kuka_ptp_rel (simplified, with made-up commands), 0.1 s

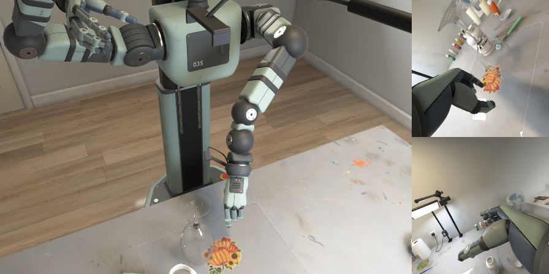R joints 150 75 95 107 76 -1 12, 465 -326 572, 63 69 -35, 76 -65 8, 81, tips 13 -10 103, 18 89 104, 3 90 105, -11 90 102. L joints 105 -12 50 75 31 12 -29, 547 -139 63, 6 -4 -100, -85 52 -7, 24, tips 13 -13 105, 13 -63 106, 5 -36 62, -9 -34 55. Torso joints 684. Camera 1045 -434 804, -70 32 -63, 42 91 -1

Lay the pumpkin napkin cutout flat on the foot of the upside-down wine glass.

L: PTP_REL {A1 -1.61, A2 -1.46, A3 -0.68, A4 -4.31, A5 0.30, A6 -3.45, A7 -1.02}
L: GRIP(22.2)
